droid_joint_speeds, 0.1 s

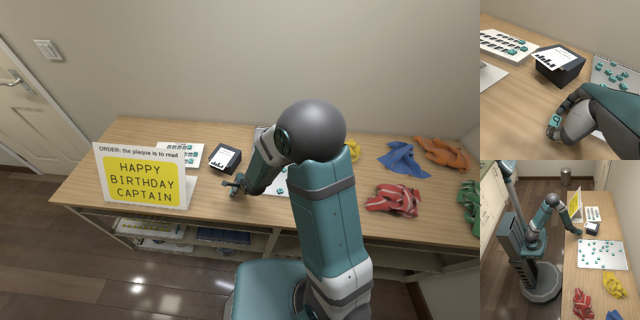R joints -31 31 133 -18 42, 436 262 21, -14 39 -91, 98 -4 -17, 17, tips 15 24 124, 16 70 125, 7 43 70. Torso joints 620. Base. Camera 16 182 747, 63 7 -77, 12 -99 0

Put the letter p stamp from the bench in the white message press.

[0.00, 0.00, 0.00, 0.00, 0.00, 0.82, 0.000, 0.000, 0.000, 0.000, 0.000, 0.000, 0.000, 0.000, 0.000, 0.000, 0.000, 0.000, 0.00]
